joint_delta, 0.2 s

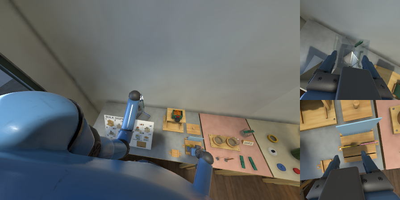R joints 9 -17 98 12 -59 -29, 404 -229 102, 40 11 -91, 26 -96 0, 69. L joints 10 5 111 -11 -87 20, 545 343 309, 44 27 -85, 54 -84 1, 80. Torso joints 845. Base. Camera 99 29 1003, 56 23 -79, 39 -92 0

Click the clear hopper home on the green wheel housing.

R500500500500500500500 L487505524538484429505 B500500500
